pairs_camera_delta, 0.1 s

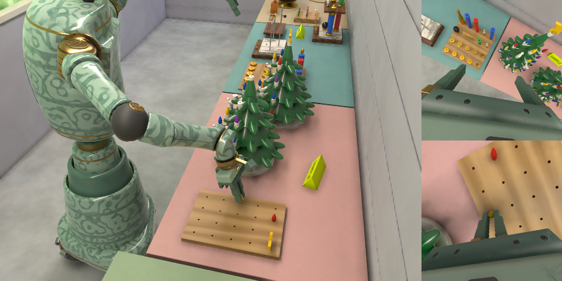R 90 173 1221, 29 84 46, -41 54 -73, 12. L 103 -535 1580, 50 70 50, 0 58 -81, 110. Base. Camera 901, -1 -81 -59

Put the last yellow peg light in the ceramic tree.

R: position x=-4 y=-32 z=-15 rotation rx=+0.0 ry=-0.6 rz=-0.5 grip=-6 | L: position x=+0 y=+0 z=+0
